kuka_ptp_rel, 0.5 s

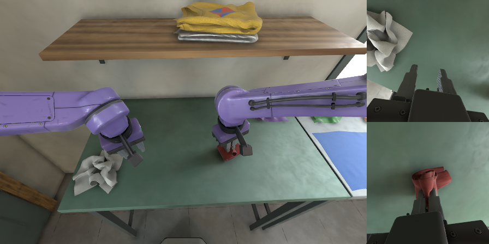R joints 139 32 48 119 -42 -85 68, 431 -154 64, 8 -18 -98, 39 -90 20, 9. L joints 148 46 49 133 89 80 -107, 392 151 101, 19 -1 -98, 42 -90 9, 40. Torso joints 605. Base. Head 0 48. Camera 129 0 519, 67 0 -74, 0 -100 0

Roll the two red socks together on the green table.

R: PTP_REL {A1 -3.29, A2 8.87, A3 2.04, A4 -1.26, A5 5.22, A6 3.74, A7 -9.75}
R: GRIP(7.6)
